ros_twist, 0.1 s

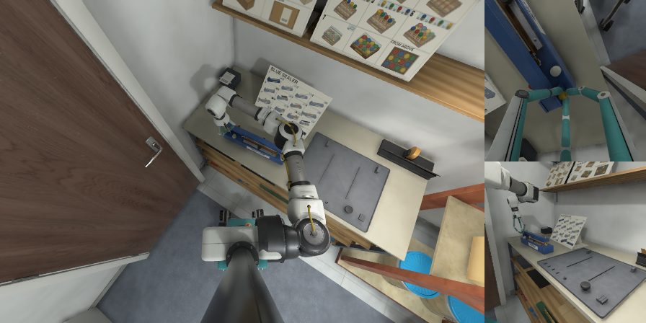R 637 78 109, 15 -9 -98, 3 100 -9, 10, tips 0 -13 200, 7 4 198, -10 8 199. Base. Camera 47 -4 1099, 36 -1 -93, -3 -100 0

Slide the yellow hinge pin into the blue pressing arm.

twist: {linear: {x: 0.000, y: 0.000, z: 0.000}, angular: {x: 0.00, y: 0.00, z: 0.00}}
gripper: {position: 0.013}
thumb: {thumb_x: 0.000, thumb_y: -0.016, thumb_z: 0.004}
index: {index_x: 0.009, index_y: 0.011, index_z: 0.001}
middle: {middle_x: -0.009, middle_y: 0.014, middle_z: 0.000}
cmd_vel: {linear: {x: 0.000, y: 0.000}, angular: {z: 0.00}}
